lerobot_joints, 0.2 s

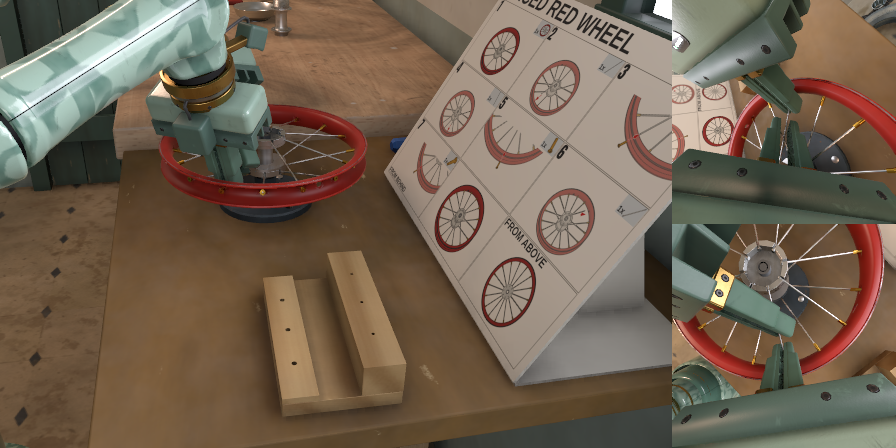R joints 92 -4 -69 70 -136 104 132, 539 131 75, 3 34 -94, 100 -8 0, 2. L joints 94 63 -84 124 -126 53 120, 543 165 81, 53 -51 -68, -70 20 -69, 10. Torso joints 222. Base. Camera 806 -489 406, -19 84 -50, 97 24 3
{"right_j1.pos": 92.5, "right_j2.pos": -3.8, "right_j3.pos": -69.4, "right_j4.pos": 70.2, "right_j5.pos": -135.5, "right_j6.pos": 104.2, "right_j7.pos": 131.7, "right_grip.pos": 2, "left_j1.pos": 94.1, "left_j2.pos": 63.4, "left_j3.pos": -84.4, "left_j4.pos": 124.2, "left_j5.pos": -125.9, "left_j6.pos": 53.1, "left_j7.pos": 119.7, "left_grip.pos": 9, "t1.pos": 222.4, "forward.pos": 0.0, "left.pos": 0.0, "turn_left.pos": 0.0}

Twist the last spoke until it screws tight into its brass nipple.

{"right_j1.pos": 92.4, "right_j2.pos": -3.7, "right_j3.pos": -69.5, "right_j4.pos": 70.2, "right_j5.pos": -135.6, "right_j6.pos": 104.2, "right_j7.pos": 131.6, "right_grip.pos": 0, "left_j1.pos": 96.1, "left_j2.pos": 61.3, "left_j3.pos": -84.5, "left_j4.pos": 121.2, "left_j5.pos": -120.7, "left_j6.pos": 58.4, "left_j7.pos": 117.2, "left_grip.pos": 14, "t1.pos": 222.3, "forward.pos": 0.0, "left.pos": 0.0, "turn_left.pos": 0.0}
